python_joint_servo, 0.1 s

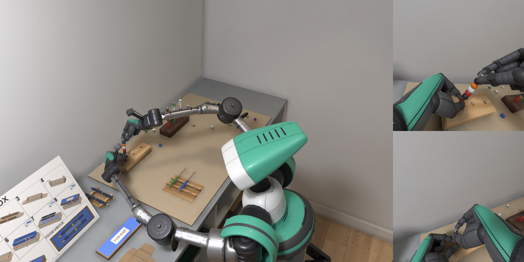R joints 143 26 -114 76 79 -64 114, 743 -116 169, 44 39 -81, 66 -75 0, 0, tips 14 36 124, 16 58 125, 7 44 64, -10 42 57, -22 41 51. L joints 99 8 -65 43 106 -43 28, 750 -103 79, -15 -85 -50, -98 18 0, 0, tips 16 -36 124, 16 -54 125, 6 -45 62, -10 -43 56, -22 -42 51. Torso joints 123. Base. Camera 10 905 1092, 29 -76 -58, -93 -36 1
right.servo_j([2.491, 0.462, -1.995, 1.326, 1.379, -1.124, 1.983])
right.gripper.move(0.000)
right.move_thumb(0.014, 0.036, 0.124)
right.move_index(0.016, 0.058, 0.125)
right.move_middle(0.007, 0.044, 0.064)
right.move_ring(-0.010, 0.042, 0.057)
right.move_little(-0.022, 0.041, 0.051)
left.servo_j([1.736, 0.135, -1.135, 0.742, 1.853, -0.756, 0.496])
left.gripper.move(0.000)
left.move_thumb(0.016, -0.036, 0.124)
left.move_index(0.016, -0.054, 0.125)
left.move_middle(0.006, -0.045, 0.062)
left.move_ring(-0.010, -0.043, 0.056)
left.move_little(-0.022, -0.042, 0.051)
torso.move(0.123)
base.move(0.000, 0.000, 0.000)

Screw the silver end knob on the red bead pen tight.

right.servo_j([2.508, 0.321, -2.048, 1.240, 1.378, -1.296, 2.219])
right.move_thumb(0.016, 0.045, 0.122)
right.move_index(0.017, 0.050, 0.122)
right.move_middle(0.007, 0.045, 0.062)
right.move_ring(-0.010, 0.042, 0.056)
right.move_little(-0.022, 0.042, 0.050)
left.servo_j([1.733, 0.135, -1.133, 0.741, 1.854, -0.756, 0.493])
left.move_thumb(0.019, -0.061, 0.114)
left.move_index(0.021, -0.030, 0.113)
left.move_ring(-0.011, -0.043, 0.056)
left.move_little(-0.022, -0.042, 0.050)
